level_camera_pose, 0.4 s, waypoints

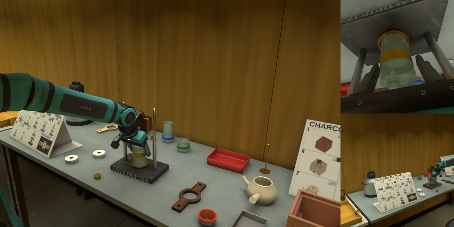R -123 520 1037, 24 88 40, -85 0 52, 76. Base. Camera 610, 0 32 95, 100 -1 0
R469630509524588540415500552076 B500500500

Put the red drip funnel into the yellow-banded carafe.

R463620493525588540416500554076
